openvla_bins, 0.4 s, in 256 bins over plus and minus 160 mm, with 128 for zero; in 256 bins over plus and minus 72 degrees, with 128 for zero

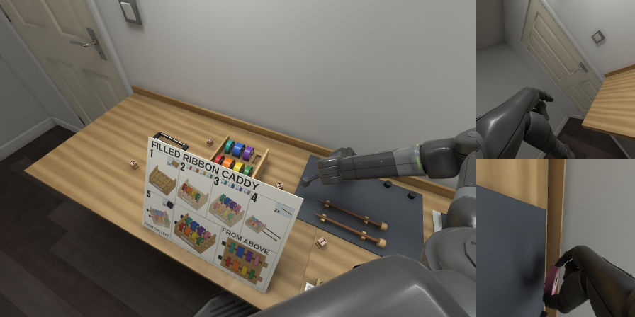R 399 39 780, 75 41 51, 1 -78 62, 32, tips 15 14 124, 15 80 125, 7 43 68, -10 40 61, -21 40 55. L -622 81 366, -20 12 97, 28 96 -6, 72, tips 15 12 123, 15 -105 124, 6 -44 74, -10 -40 66, -22 -39 60. Base. Head -20 50. Camera 668, 0 -64 -77

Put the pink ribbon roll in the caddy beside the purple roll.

48 96 110 139 105 162 46 128 128 128 128 128 128 128 128 126 128 128 127 128 129 126 128 128 128 128 128 128 190 128 128 128 128 128 128 128 128 128 128 128 128 128 128 128 128 128 128 128 128
